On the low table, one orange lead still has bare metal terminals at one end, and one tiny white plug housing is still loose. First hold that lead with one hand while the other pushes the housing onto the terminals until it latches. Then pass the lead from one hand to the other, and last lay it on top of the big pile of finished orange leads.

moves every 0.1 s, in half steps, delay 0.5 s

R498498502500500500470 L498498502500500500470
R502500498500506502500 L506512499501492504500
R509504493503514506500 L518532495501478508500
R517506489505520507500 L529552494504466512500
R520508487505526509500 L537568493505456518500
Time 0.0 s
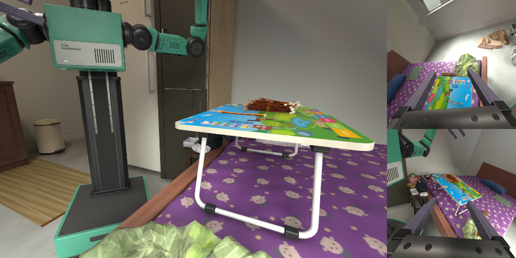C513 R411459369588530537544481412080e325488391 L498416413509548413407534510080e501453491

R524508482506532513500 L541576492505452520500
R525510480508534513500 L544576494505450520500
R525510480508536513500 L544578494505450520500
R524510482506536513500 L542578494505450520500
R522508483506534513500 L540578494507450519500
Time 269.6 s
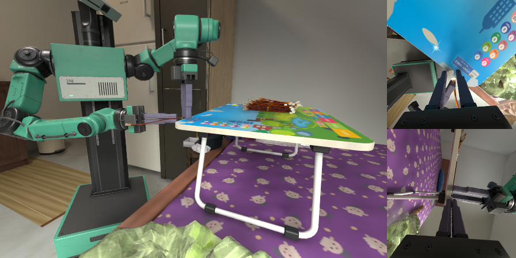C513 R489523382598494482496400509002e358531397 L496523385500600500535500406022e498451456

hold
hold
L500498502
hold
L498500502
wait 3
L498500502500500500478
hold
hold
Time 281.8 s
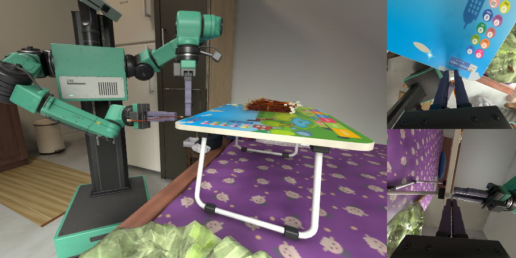C513 R488522386589494454499400510002e376500380 L497521385500600500500500400012e498452456

R489498508500526500500 L488502500498524500500
R491498507500524500500 L488500500500524500500
R491498505500522500500 L488502500500522500500
R490498503500516498500 L490500499500516500500
R494498503500510500500 L492498501500510500500
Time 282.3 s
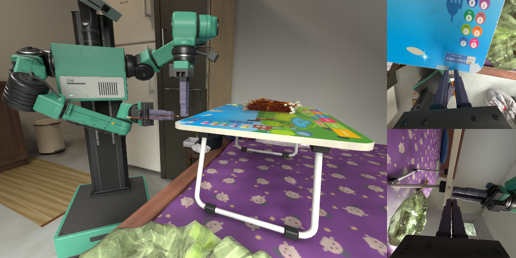C513 R485522387577494437501400510002e382505385 L494521385500600500479500402012e499452456

L496498501
R498498502
L498498500
hold
hold
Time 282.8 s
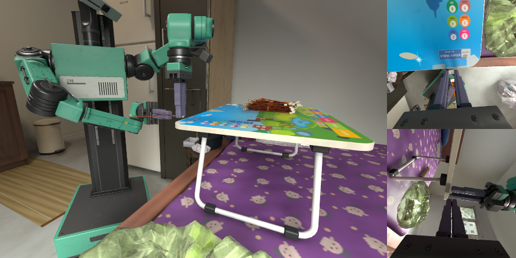C513 R483522389562494422502400510002e388510394 L492522384500600500460500409012e499453455

R500502500 L498500500
R502504498500498498500 L500504500500498500500
R504506497 L500506500
R506508497 L498506500
R506508499 L498508502
R504506499 L498508502
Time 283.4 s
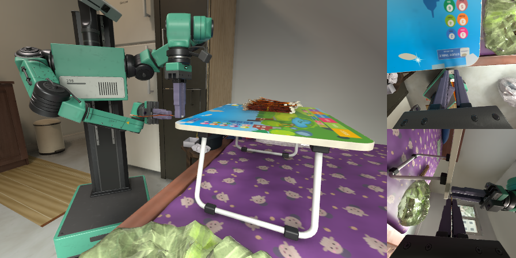C513 R483522389561494421503400509002e389510394 L491522384500600500458500409012e499452455

R502504500 L496504503
R500502500
R500500500 L496500501
hold
L496498503
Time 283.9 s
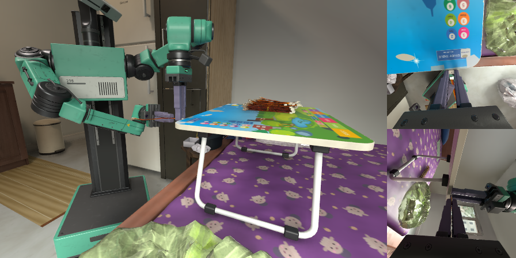C513 R485524388561494421502400510002e390511396 L491525384500600500459500409012e499453455

hold
hold
hold
R495498497 L497498494
R493498491 L495498491
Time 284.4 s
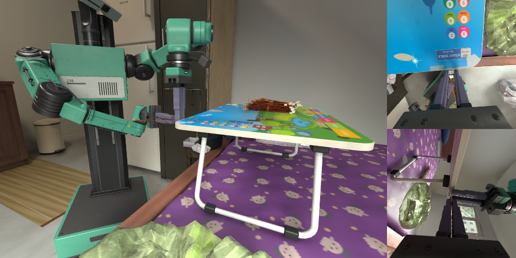C513 R485525388561494421502400510002e390511396 L491525384500600500459500409012e499453455

R492498487 L492498489
R492498489 L492498489
R493498491 L492498489
R492498489 L492498489
R492498489 L492498489
R492498489 L493498491
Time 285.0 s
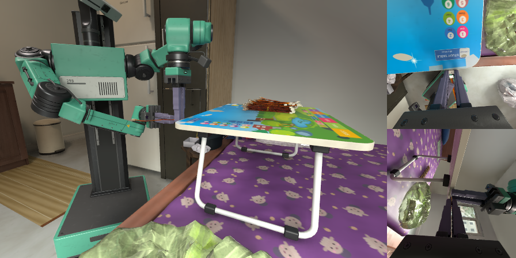C513 R485525386561494421502400510002e389511395 L490525383500600500459500409012e498453453

L495498495
hold
hold
hold
hold
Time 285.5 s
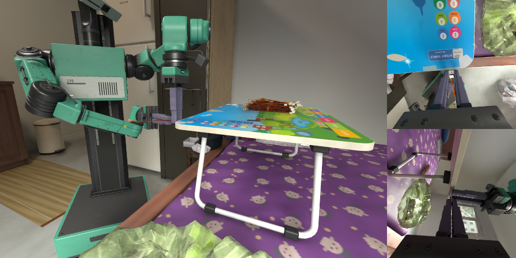C513 R483525383561494421502400510002e387510392 L489525380500600500459500409012e497452450

L496500501
L496504503
L496506503
L496504503
L494500503
L494498503
L494498503
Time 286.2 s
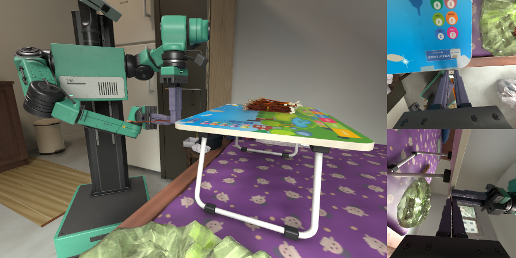C513 R483525382561494421502400510002e387510392 L488526379500600500459500409012e497452449

L494498503
L494498503
hold
hold
hold
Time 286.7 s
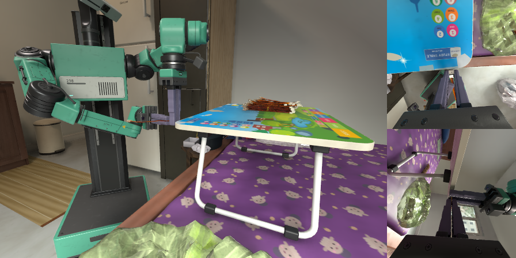C513 R483525383561494421502400510002e387510392 L488527379500600500459500409012e497452450

L501498504
L501498506
hold
hold
L498498502
hold
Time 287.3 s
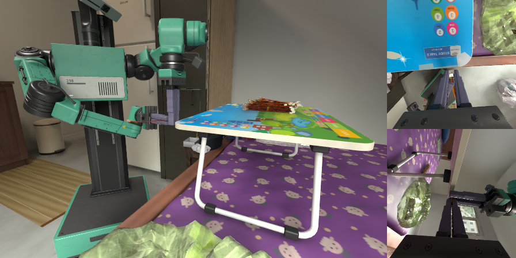C513 R483525383561494421502400510002e387510392 L487527380500600500459500409012e497452450

hold
L496498499
L495498497
L495498495
L495498495
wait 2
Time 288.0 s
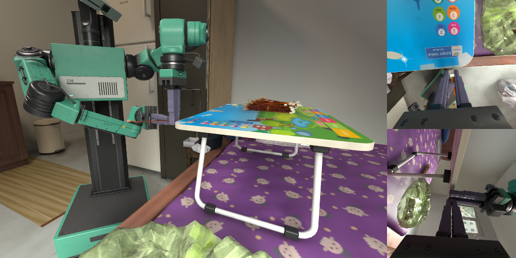C513 R483525383562494421502400510002e387510392 L487527380500600500459500409012e497452450

hold
L498496502
L501494504
L501494504
L498494502
hold
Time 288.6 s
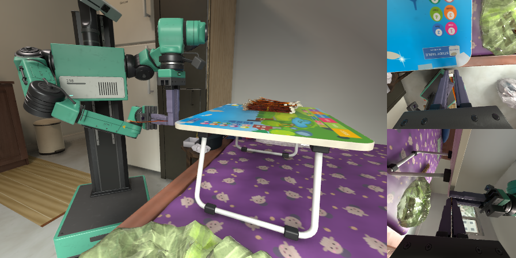C513 R483525382561494421502400510002e387510392 L487527379500600500459500409012e496452449

hold
hold
L498496502
hold
hold
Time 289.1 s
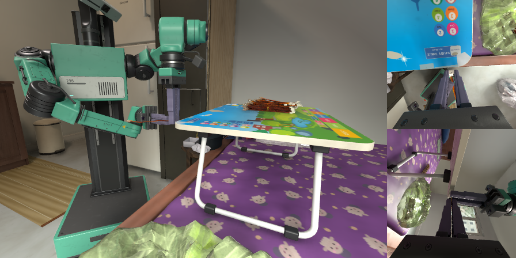C513 R483525383561494421502400510002e387510392 L487526380500600500459500409012e497452450

L498496500
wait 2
L498496502505500495500
L498496502513500494500
hold
L498498500502500498500
L498496502500500498500
hold
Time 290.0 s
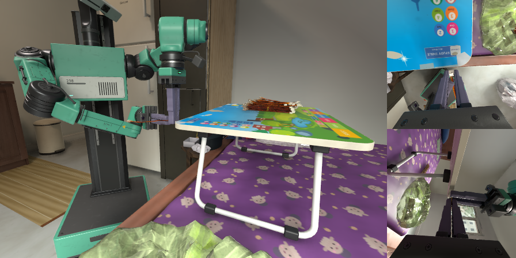C513 R483525383561493421502401510002e387510392 L487526380500600500459500409012e497452450

hold
hold
L498496500492500503500
L498496500485500506500
L498496502483500509500e521520533
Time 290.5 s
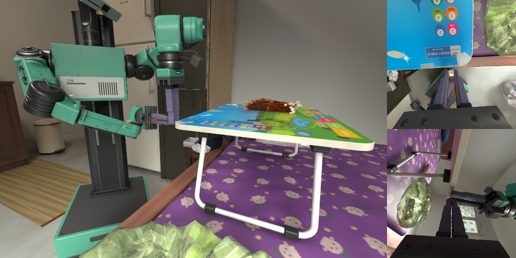C513 R483525383561493421502401510002e387510392 L487526380503600506459507409012e495450446

L498496500485500506500
L498498500492500503500
hold
L498496500500500500500
hold
L498496502
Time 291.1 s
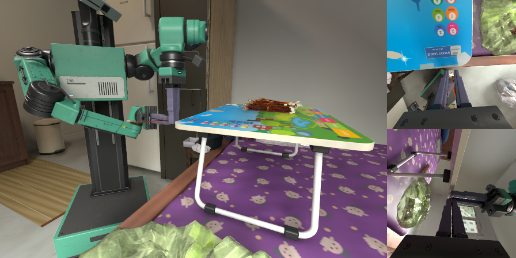C513 R483525383561493421502401510002e387510392 L487526380499600497459497409012e498453452

hold
hold
L500500502508500497500
L500502500513500494500
L502500498
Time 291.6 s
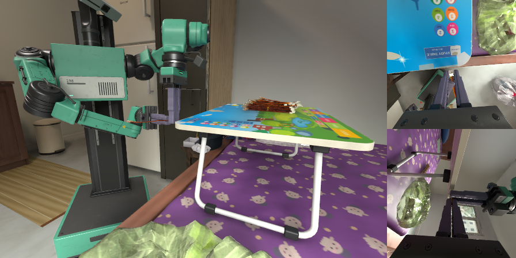C513 R483525383561493421502401510002e387510392 L487526380498600494459493409012e499454454

L504498499
L502494502
L500490500
L498488500
L496488501
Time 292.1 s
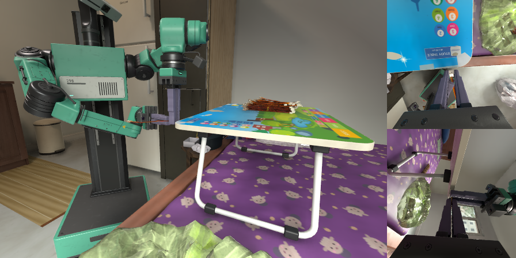C513 R483525382561494421502400510002e387510392 L487526379500600500459500409012e497453451

L494490503
L494494503
L494498503
L494498503
L496500503
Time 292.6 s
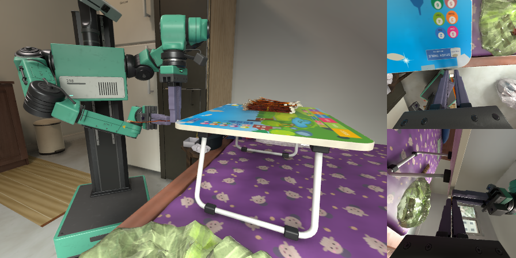C513 R483525383561494421502400510002e387510392 L488524379500600499459499409012e497452450

L496504503
hold
L498502500
hold
hold
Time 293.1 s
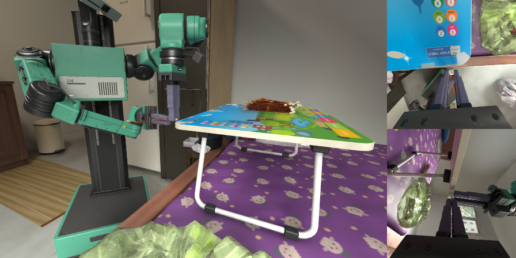C513 R483525383561494421502400510002e387510392 L487524380500600499459499409012e497452451

hold
L498496500
L500494500
L502494500
R498498500 L504498499
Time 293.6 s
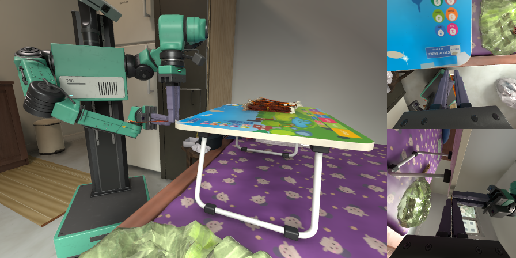C513 R483525382561494421503400509002e387510392 L487525380500600499459500409012e497452450

L504502499502500500500
L500504500
hold
L496502503
hold
hold
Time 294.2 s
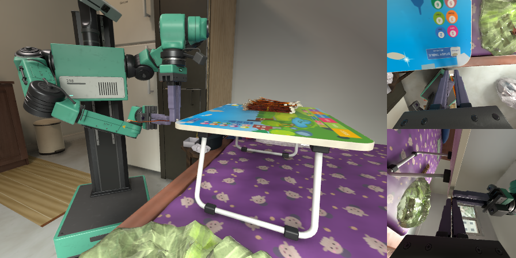C513 R483525383561494421502400510002e387510392 L488524379500600500458500409012e497452450

hold
hold
L496496503
L494496503
hold
L494498503
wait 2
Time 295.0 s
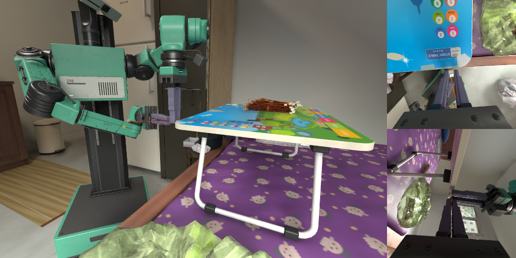C513 R483525382561494421502400510002e387510392 L488525379500600500458500409012e497452450

hold
hold
L494500501500496500500
L492500501502494500500
L492500501503498504500
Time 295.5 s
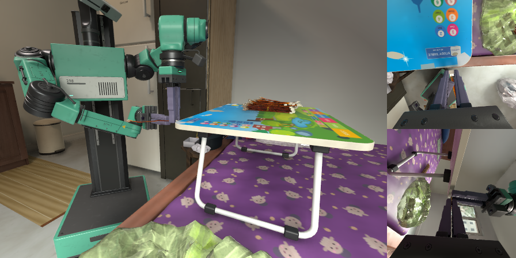C513 R483525383561494421502400510002e387510392 L488525380500600500459500409012e497452450

L494500501503504508500
L496500501501508504500
L494500501498508500500
L494498503497506496500
L494498503497502492500
L494500501497496494500
L494500501498494498500
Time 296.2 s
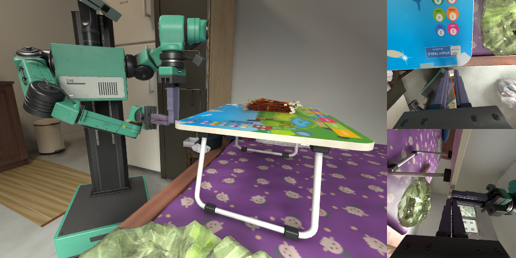C513 R482525382561494421502400509002e387510392 L487525380499600502460501408012e497452449

L496498501500496502500
L496498503503500506500
hold
hold
L494498501500500502500
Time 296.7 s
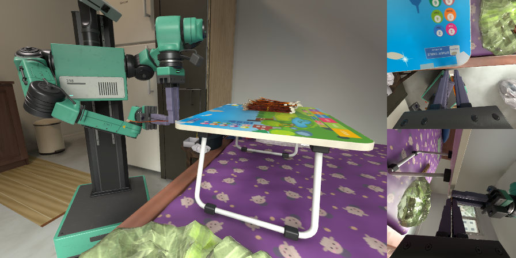C513 R482525382561494421502400509002e387510392 L487525380503600499457501410012e496451450

hold
hold
L492498503500496500500
L491496505500494502500
L491496505503498506500
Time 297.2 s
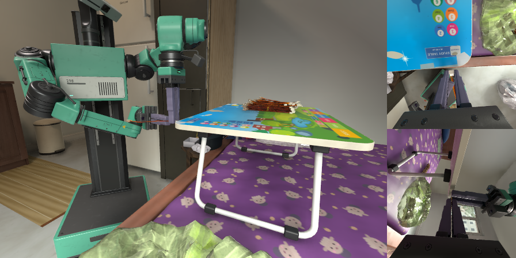C513 R483525383561494421502400509002e387510392 L487525380501600500459501409012e496451450

L492498503503504508500
L494498503501508504500
L494498503500508500500
L492498503499506496500
L492498503497502494500
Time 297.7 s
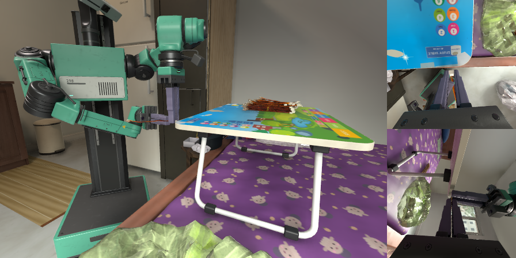C513 R482525383561494421502400510002e387510392 L487525380501600500461501408012e496451450

L494498503497496496500
L494498503500494498500
L494498503500496502500
L492498503503500506500
hold
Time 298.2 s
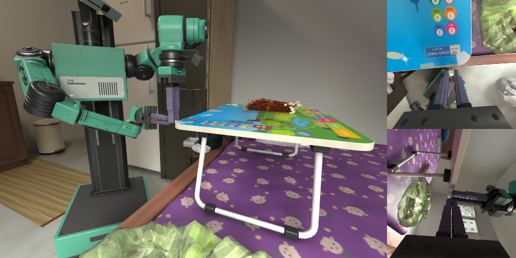C513 R482525383561494421502400510002e387510392 L487525380501600501456501410012e496451450

L492498501501500504500
hold
hold
R504498497 L496498503
R508498497 L498498500
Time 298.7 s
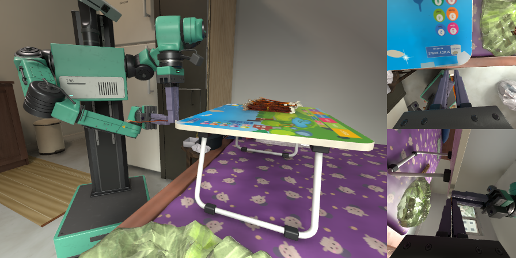C513 R482525383561494421502400510002e387510392 L487525380502600500459501409012e496451450

R508498497 L500498500
R508498497 L500498500
R508498497 L500498500
R508498497 L500498500
R507498495 L500498500
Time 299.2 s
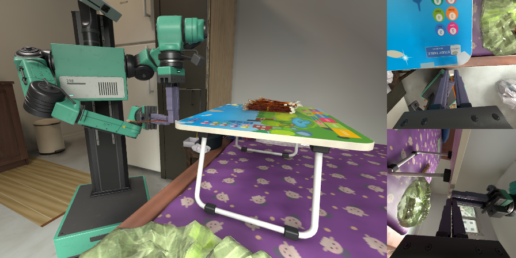C513 R482525383561494421502400510002e387510392 L487525380501600500459501409012e496451450

R507498495 L500498498
R506496497
hold
hold
hold
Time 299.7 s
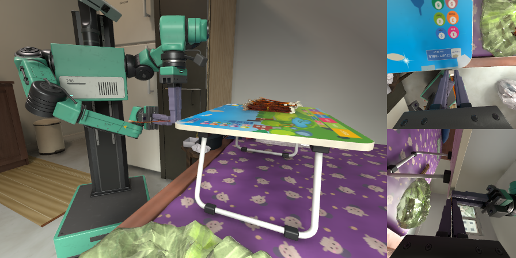C513 R484525382561494421502400510002e388510393 L489525379501600500459500409012e496451450

R504498499 L494498503
R506498497 L496498501
hold
hold
hold
hold
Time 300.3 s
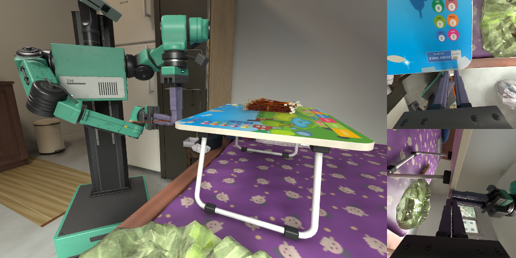C513 R485525382561494421502400510002e388510393 L490525379501600500459501409012e496452449

R506498497
hold
R506498497
hold
hold
hold
R506498497
hold
R508498497
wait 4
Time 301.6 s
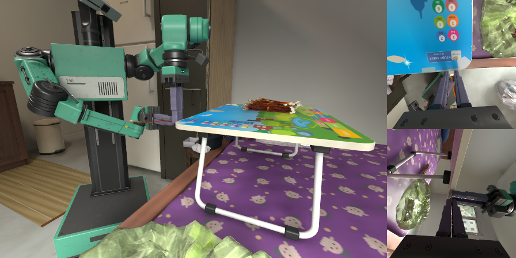C513 R485525381561494421502400510002e388510394 L490525379501600500459501409012e496452449

R508498497
hold
R508498497
R510498497
hold
R508498497
L489498506
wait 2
L488498504
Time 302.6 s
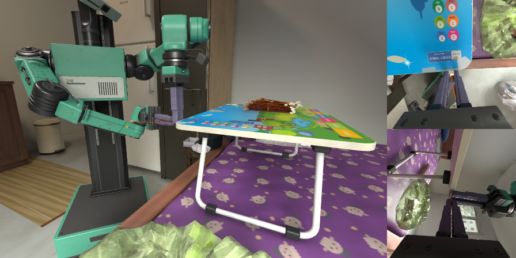C513 R486525381560493421502401510002e389510394 L490525378502600500459500409012e496452449

hold
hold
R507498495
R509498495
hold
L487498506
hold
hold
hold
R509498495
hold
hold
R509498495
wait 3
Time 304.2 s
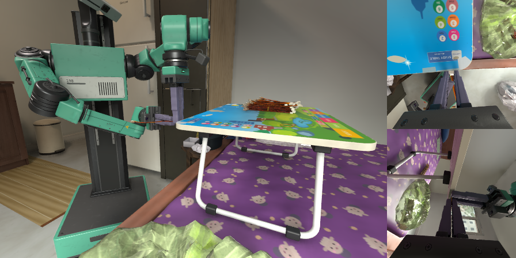C513 R486525381560493421502401510002e389510394 L490525379503600499459500409012e496451449

L485498506
R511498494
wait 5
R509498495
R507498495
R506498497 L486498504
hold
R504496497
R502496500 L488498504
R502498500 L490498503
R500498500
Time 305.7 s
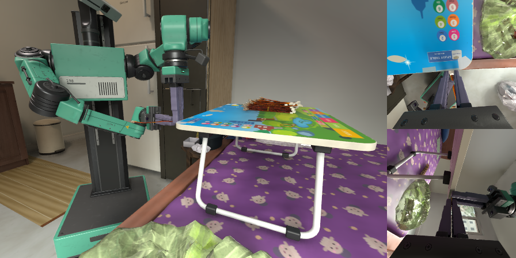C513 R486525381560493421502400510002e389510394 L490525379503600499459500409012e496451449

hold
hold
hold
R498498498 L488498502
R490498499 L482498503
